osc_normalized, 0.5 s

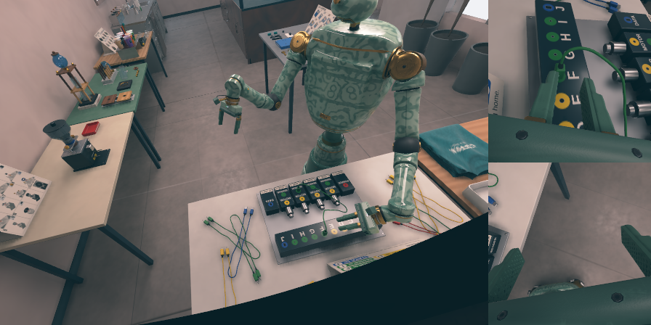R 542 -309 308, 42 0 -91, 0 -100 0, 110. L 548 346 133, 56 -64 -53, -75 -66 1, 26. Base. Camera 1033 443 985, -40 -55 -73, -71 69 -13

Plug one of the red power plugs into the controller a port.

[0.000, 0.000, 0.000, 0.000, 0.000, 0.000, -1.00, -0.140, 0.117, 0.312, 0.424, 0.233, -0.636, 0.53, 0.000, 0.000, 0.000]
